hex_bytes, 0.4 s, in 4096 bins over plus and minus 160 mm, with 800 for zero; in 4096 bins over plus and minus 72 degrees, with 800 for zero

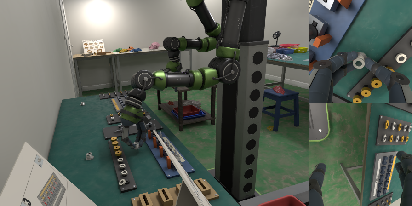R 50 327 1299, -42 88 -22, -78 -47 -41, 126, tips 0 -75 146, 12 74 147, -12 74 147. L -95 412 774, 4 100 4, -67 5 -74, 11, tips 0 14 145, 12 -13 146, -12 -14 146. Base. Camera 450, -2 31 95, 100 6 0

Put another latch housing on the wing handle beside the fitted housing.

801803802800800800000800800800800800800800800800AA36A65497F97E8683FFF8007E97F48008137FC8008137FC800800800
